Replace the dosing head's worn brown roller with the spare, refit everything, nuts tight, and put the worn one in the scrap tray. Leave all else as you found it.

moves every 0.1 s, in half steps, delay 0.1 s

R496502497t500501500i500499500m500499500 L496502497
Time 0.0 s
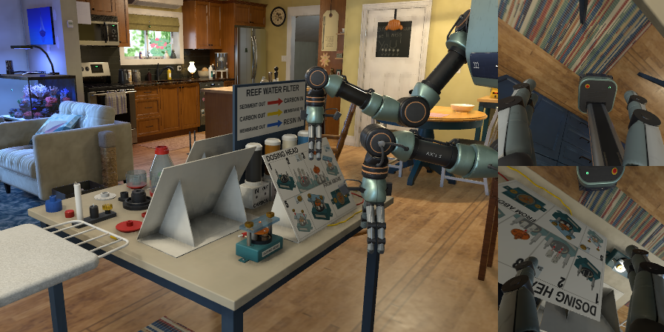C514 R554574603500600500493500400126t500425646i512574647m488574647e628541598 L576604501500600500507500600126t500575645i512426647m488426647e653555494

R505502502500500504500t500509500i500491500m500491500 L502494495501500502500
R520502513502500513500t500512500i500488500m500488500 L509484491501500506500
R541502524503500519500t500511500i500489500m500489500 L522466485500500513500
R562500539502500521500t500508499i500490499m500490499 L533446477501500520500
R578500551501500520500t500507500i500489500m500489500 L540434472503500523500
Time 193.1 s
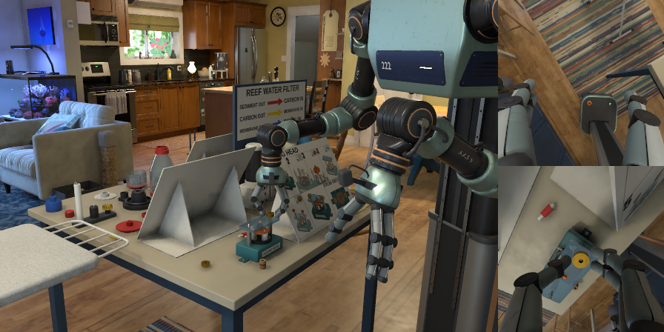C514 R518614569500600500600500499024t500479645i512520647m488520647e587543604 L545577421467594490469500595126t500575645i512426647m488426647e631555451

Rt500502500i500494500m500495500
Rt500499500i500494500m500495500
Ri500494500m500495500
Rt500502499i500499499m500499499
Rt500516494i500491496m500491496
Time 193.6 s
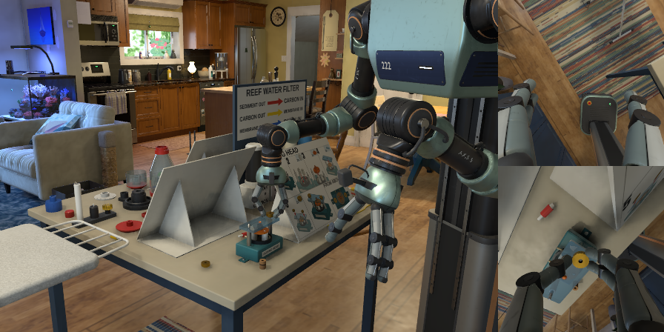C514 R518614569500600500600500499019t500479646i512514647m488515647e587543604 L545577421467594490469500595126t500575645i512426647m488426647e631555451

Rt500529487i500482491m500481491
Rt500535480i500475487m500474487
R498504501500508500500t500533481i500475487
R499504503500546500500i500474486m500474487
R499504503500588500500
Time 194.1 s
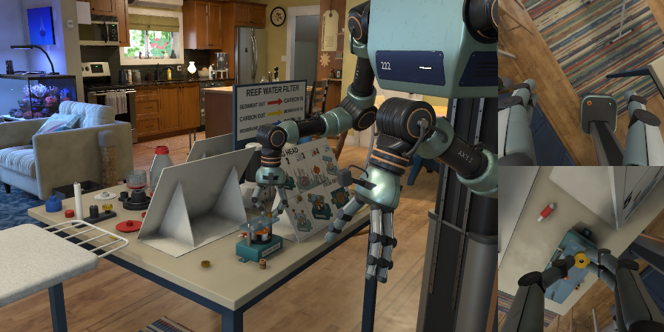C514 R518614569500600500599500485013t500483645i512513646m488514646e587543604 L545577421467594490469500595126t500575645i512426647m488426647e631555451

R499504503500610500500
R499504503500614500500
R498504501500610500500
R498502501500610500500
R498502501500612500500
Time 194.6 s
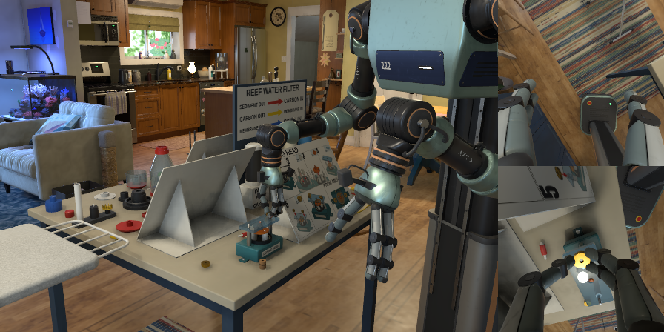C514 R518614569500600500546500411013t500483645i512513646m488513646e587543603 L545577421467594490469500595126t500575645i512426647m488426647e631555451

R498504501500614500500
R498504501500614500500
R498504501500612500500
R496504502500610500500
R496504502500610500500
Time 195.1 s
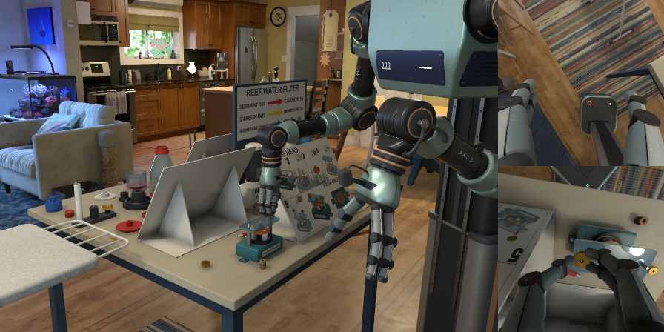C514 R518614569500600500445500417013t500483644i512513646m488514646e587543603 L545577421467594490469500595126t500575645i512426647m488426647e631555451

R496504502500612500500
R496504502500612500500
R496504502500610500500
R496504502500610500500
R496504502500614500500
